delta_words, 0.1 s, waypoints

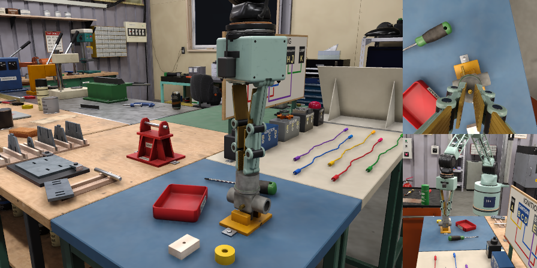R 90 222 636, 0 100 0, 45 0 -89, 15. Camera 359, 0 25 97, 100 1 0

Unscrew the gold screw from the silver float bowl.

R right 1 down 1 cw 1 close 8
